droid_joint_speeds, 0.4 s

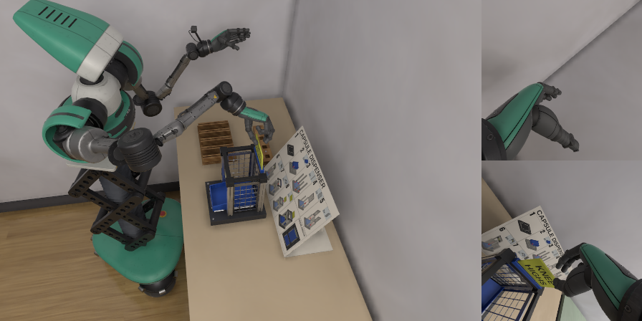R joints 115 27 -102 89 60 -75 40, 610 -91 352, 24 -43 -87, 94 33 10, 18, tips 15 30 124, 23 63 125, 6 63 125, -10 40 66, -21 39 60. L joints 10 13 29 131 15 -42 85, 502 418 440, 94 -32 10, -30 -94 -17, 96, tips 15 12 123, 21 -106 124, 4 -106 125, -13 -107 122, -28 -104 102. Torso joints 318. Base. Camera 589 -945 1209, -3 66 -75, 100 8 3

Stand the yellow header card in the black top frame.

[0.24, 0.10, 0.12, 0.12, 0.22, -0.20, -0.12, 0.51, 0.000, -0.039, 0.001, 0.000, 0.040, 0.000, 0.000, 0.042, 0.000, 0.000, 0.000, 0.000, 0.000, 0.000, 0.000, 0.00, 0.00, 0.00, 0.00, 0.00, -0.01, 0.00, 0.00, 0.000, 0.000, 0.000, 0.000, 0.000, 0.000, 0.000, 0.000, 0.000, 0.000, 0.000, 0.000, 0.000, 0.000, 0.000, -0.001, 0.000, 0.000, 0.000]
